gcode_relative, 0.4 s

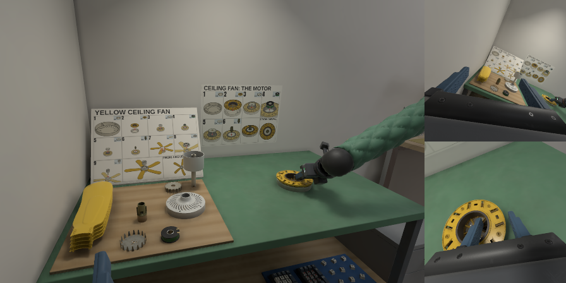R 582 -569 31, 59 -52 -62, -66 -75 -1, 56. L 508 285 213, 91 -41 8, -42 -89 20, 110. Base. Camera 277 292 416, 66 -69 -29, -72 -69 3

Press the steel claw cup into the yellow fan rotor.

T1 G91 G1 X1.5 Y4.9 Z34.6
